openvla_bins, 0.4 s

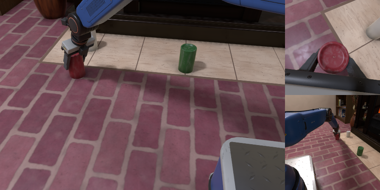R -312 -147 1119, -35 44 83, 70 -46 54, 74. Camera 693, 1 -75 -66

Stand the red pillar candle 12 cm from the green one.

127 128 128 128 128 127 120
